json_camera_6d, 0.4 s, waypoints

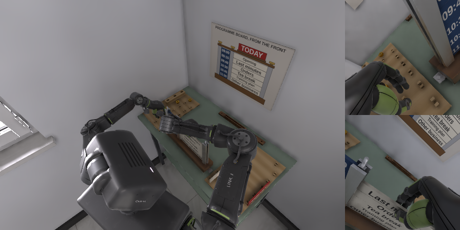R 92 98 931, 19 64 74, 78 -56 28, 2, tips 15 38 124, 24 54 126, 6 55 126, -10 43 55, -22 42 51. L -79 6 1197, 12 67 73, -90 39 -20, 16, tips 15 -31 124, 23 -62 126, 6 -62 126, -10 -40 66, -21 -39 59. Base. Camera 939, -12 -67 -73
{"right": {"position": [0.092, 0.098, 0.931], "rotation": [-0.591, -0.527, 0.611, 0.783, -0.557, 0.277], "gripper": 0.002, "thumb": [0.015, 0.038, 0.124], "index": [0.024, 0.054, 0.126], "middle": [0.006, 0.055, 0.126], "ring": [-0.010, 0.043, 0.055], "little": [-0.022, 0.042, 0.051]}, "left": {"position": [-0.079, 0.006, 1.197], "rotation": [0.417, 0.637, -0.648, -0.900, 0.386, -0.201], "gripper": 0.016, "thumb": [0.015, -0.031, 0.124], "index": [0.023, -0.062, 0.126], "middle": [0.006, -0.062, 0.126], "ring": [-0.010, -0.040, 0.066], "little": [-0.021, -0.039, 0.059]}, "base": [0.000, 0.000, 0.000]}

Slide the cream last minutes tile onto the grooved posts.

{"right": {"position": [0.092, 0.098, 0.931], "rotation": [-0.591, -0.527, 0.612, 0.783, -0.556, 0.278], "gripper": 0.004, "thumb": [0.015, 0.036, 0.124], "index": [0.024, 0.056, 0.125], "middle": [0.007, 0.057, 0.126], "ring": [-0.010, 0.044, 0.055], "little": [-0.021, 0.042, 0.051]}, "left": {"position": [-0.079, 0.006, 1.197], "rotation": [0.417, 0.637, -0.648, -0.900, 0.386, -0.201], "gripper": 0.017, "thumb": [0.015, -0.031, 0.124], "index": [0.023, -0.062, 0.126], "middle": [0.006, -0.063, 0.126], "ring": [-0.010, -0.040, 0.066], "little": [-0.021, -0.039, 0.059]}, "base": [0.000, 0.000, 0.000]}
